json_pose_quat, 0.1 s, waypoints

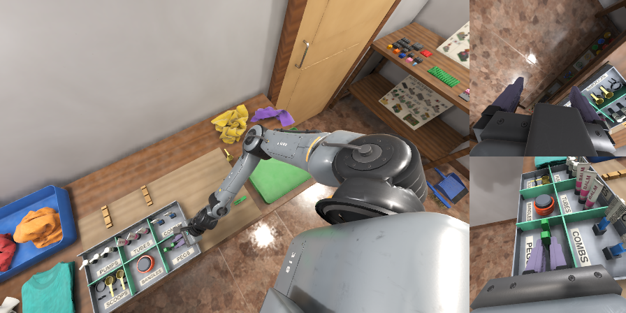R 404 69 73, 39 68 -61, 87 -50 0, 15. L 300 400 179, 0 0 -100, 100 0 0, 94. Base. Camera 190 -54 931, 21 -38 -90, -87 -48 0
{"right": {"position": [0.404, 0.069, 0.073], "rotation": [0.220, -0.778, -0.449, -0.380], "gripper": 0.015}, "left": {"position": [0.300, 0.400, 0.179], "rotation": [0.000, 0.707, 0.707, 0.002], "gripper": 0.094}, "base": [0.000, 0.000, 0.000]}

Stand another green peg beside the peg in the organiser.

{"right": {"position": [0.405, 0.071, 0.071], "gripper": 0.009}, "left": {"rotation": [-0.001, 0.709, 0.706, 0.003]}}
